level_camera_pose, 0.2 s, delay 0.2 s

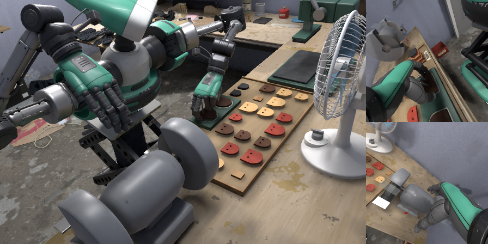R -196 347 557, -1 100 0, 79 1 -62, 96, tips 15 -12 123, 21 106 124, 4 106 125, -13 107 122, -28 104 102. L 12 591 909, -1 100 -1, 62 2 78, 54, tips 15 -12 125, 23 -81 125, 6 -82 125, -10 -43 56, -22 -42 51. Base. Camera 637, -6 57 82, 99 11 0
R451587389499600500579501438096t500500500i500500500m500500500r500500500l500500500 L503648477499600499562502578054t500500500i500500500m500500500r500500500l500500500 B500500500

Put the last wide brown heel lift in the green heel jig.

L503648477499600499562502578055t500501500i500499500m500499500r500501500
